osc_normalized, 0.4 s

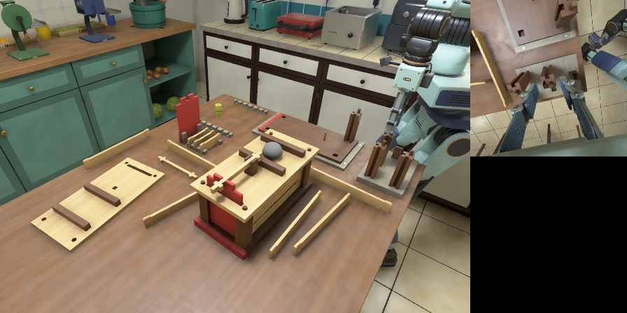R 273 337 177, 0 0 -100, -50 -87 0, 46. Base. Camera 635 1175 625, 12 -79 -60, -99 -15 0

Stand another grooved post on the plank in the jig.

[0.001, 0.005, -0.054, 0.000, 0.000, 0.000, 0.34, 0.000, 0.000, 0.000]
